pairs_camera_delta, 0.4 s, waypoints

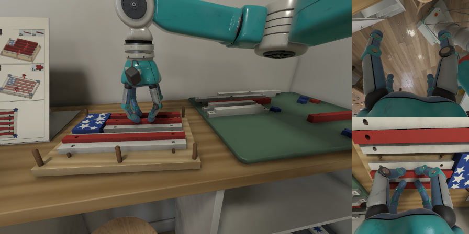R -75 -5 381, -1 91 41, -74 -28 61, 30, tips 0 -21 122, 22 0 123, 0 22 123, -22 0 122. L -353 17 -40, 0 91 41, 79 -25 56, 126, tips 0 73 123, 73 0 123, 0 -73 123, -73 0 123. Base. Head -38 24. Camera 202, 0 -91 -41

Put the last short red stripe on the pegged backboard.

R: position x=+65 y=-19 z=-1 rotation rx=+0.0 ry=+14.0 rz=+6.2 grip=+7 thumb thumb_x=+0 thumb_y=-3 thumb_z=+0 index index_x=+3 index_y=+0 index_z=+0 middle middle_x=+0 middle_y=+3 middle_z=+0 ring ring_x=-3 ring_y=+0 ring_z=+0 | L: position x=+0 y=+0 z=+0 rotation rx=+0.1 ry=+0.0 rz=+0.0 | base forward=+0 left=+0 turn_left=+0.0
